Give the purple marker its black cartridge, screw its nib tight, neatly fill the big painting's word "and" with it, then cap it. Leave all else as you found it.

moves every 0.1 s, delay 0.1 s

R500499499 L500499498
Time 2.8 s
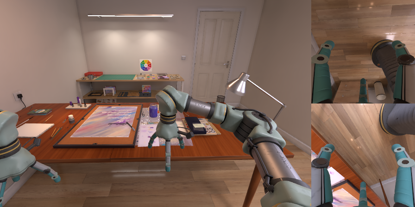C522 R512604369500600500413500450142t500418647i571541647m429541647e576561346 L398608329500600500587500550142t500582647i571459647m429459647e381549260 E471521

E490501
E465503
R500498498 E431506
E398508
E377510
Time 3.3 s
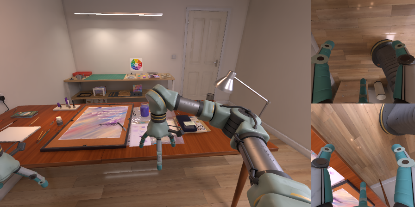C523 R497604369500600500419500442142t500418647i571541647m429541647e564561353 L388608317500600500581500558142t500582647i571459647m429459647e379549247 E465522

E374510
E389509
E421506
hold
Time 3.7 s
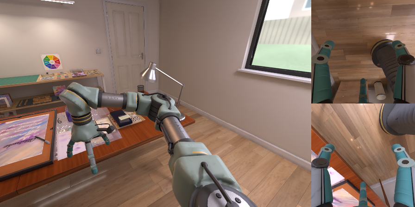C525 R432603350500600500456500410142t500418647i571541647m429541647e498560367 L360607253500600500544500590142t500582647i571459647m429459647e385548187 E437524

hold
hold
hold
hold
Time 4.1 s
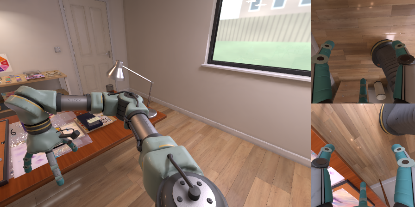C525 R414603338500600500470500405142t500418647i571541647m429541647e477559365 L358606231500600500530500595142t500582647i571459647m429459647e393548169 E428525

hold
R500498497t500501500i499500500m501500500 Lt500499500i499501500m501501500
R498493489t500509500i492496500m508496500 Lt500491500i492505500m508505500
R495486478t500512500i490494500m510494500 Lt500488500i490506500m510506500
R491477465t500511500i491494500m509494500 Lt500489500i490505500m510505500
R488471454t500507499i491495499m509495499 Lt500492500i491505500m509505500
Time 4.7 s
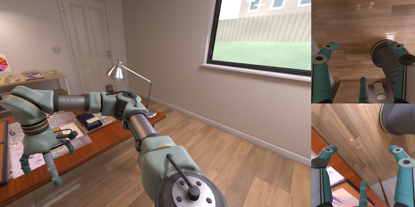C525 R413602336500600500470500405131t500427647i563537647m437537647e475559364 L358606231500600500530500596131t500574647i564464647m436463647e393548169 E428525

R486467448t500506500i491495500m509495500 Lt500494500i490505500m510505500
R486467446t500505500i491495500m509495500 Lt500495500i491506500m509506500
R487470451t500506500i490494500m510494500 Lt500495500i491506500m509506500
R490475460t500507500i490494500m510494500 Lt500493500i490506500m510506500
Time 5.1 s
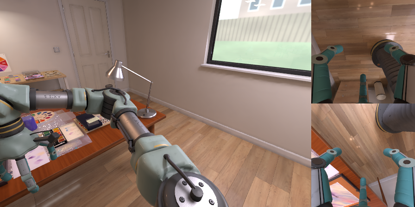C525 R409591319500600500470500404105t500436647i551530647m449530647e463552356 L358606231500600500530500596105t500563647i551471647m449471647e393548169 E428525

R494483474t500508500i490494500m510494500 Lt500492500i490505500m510505500
R498490486t500508500i490494500m510494500 Lt500492500i490505500m510505500
Rt500508500i490494500m510494500 Lt500492500i490506500m510506500
Rt500508500i490494500m510494500 Lt500492500i490506500m510506500
